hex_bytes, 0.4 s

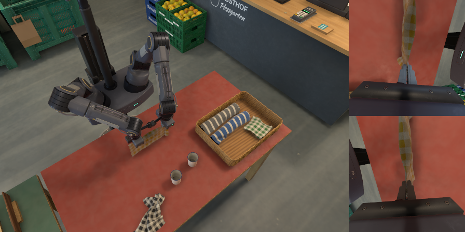R -226 1083 626, -15 97 20, 58 25 -78, 2. L -74 1083 738, -15 97 20, -58 -25 77, 2. Base. Camera 1216, -1 80 59, 100 1 0

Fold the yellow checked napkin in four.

7FA9458D58D47FE7FDF957FD6BA8D87298007FCF8B800800800
